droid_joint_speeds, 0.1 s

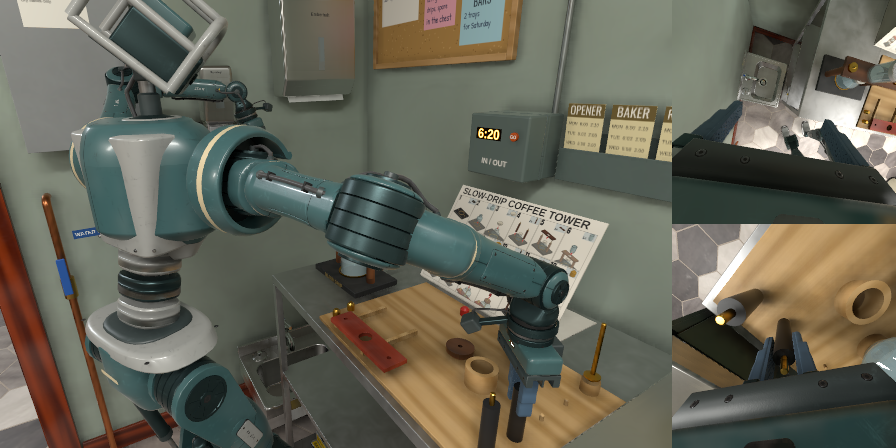R joints 78 113 -106 91 -85 62 -149, 188 -648 86, 1 0 -100, 82 58 1, 24. L joints 136 46 -130 97 -60 66 -164, 511 226 348, 24 -19 -95, -40 -91 8, 110. Torso joints 440. Base. Camera -385 -722 566, 76 56 -33, 59 -81 -2

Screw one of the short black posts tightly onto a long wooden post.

[-0.02, 0.07, 0.17, 0.07, -0.01, 0.15, 0.00, 0.88, 0.00, 0.00, 0.00, 0.00, 0.00, 0.00, 0.00, 0.00, 0.001, 0.000, 0.000, 0.00]
